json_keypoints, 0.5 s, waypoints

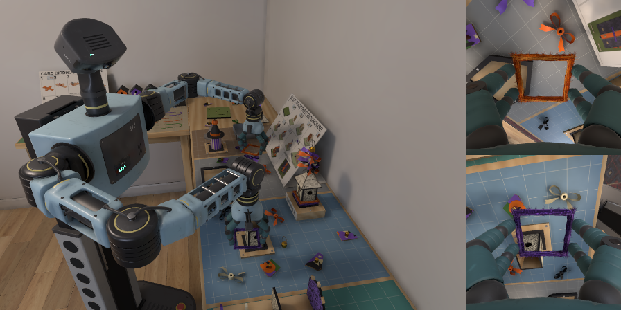R 496 -35 991, 1 0 -100, -96 -29 0, 70, tips 19 -43 131, 19 43 131, -19 43 131, -19 -43 131. L 412 463 993, 0 0 -100, 98 -22 0, 70, tips 19 43 131, 19 -43 131, -19 -43 131, -19 43 131. Base. Camera 625 -638 1636, -23 82 -52, 97 26 -1
{"right": {"points": [495.8, -35.1, 1111.0, 539.4, -22.1, 991.3, 453.5, -48.2, 990.8], "thumb": [18.6, -42.5, 131.2], "index": [18.6, 43.5, 131.0], "middle": [-18.6, 43.2, 131.1], "ring": [-18.6, -42.8, 131.1]}, "left": {"points": [411.0, 463.1, 1112.9, 455.5, 453.5, 993.1, 367.7, 473.1, 992.7], "thumb": [18.6, 43.1, 130.9], "index": [18.6, -43.1, 131.3], "middle": [-18.6, -42.9, 131.4], "ring": [-18.6, 43.3, 131.3]}, "base": [0.0, 0.0, 0.000]}

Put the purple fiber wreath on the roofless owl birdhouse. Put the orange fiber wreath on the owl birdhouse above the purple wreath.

{"right": {"points": [500.3, 66.9, 1076.4, 536.6, 83.0, 957.2, 467.6, 53.7, 955.7], "thumb": [18.6, -34.4, 131.1], "index": [18.6, 30.7, 130.8], "middle": [-18.6, 30.1, 130.8], "ring": [-18.6, -30.3, 130.9]}, "left": {"points": [411.0, 463.1, 1112.9, 448.1, 455.2, 993.0, 374.9, 471.5, 992.7], "thumb": [18.6, 35.0, 130.9], "index": [18.6, -29.5, 131.0], "middle": [-18.6, -29.4, 131.0], "ring": [-18.6, 29.4, 131.0]}, "base": [-0.1, 0.1, 0.000]}
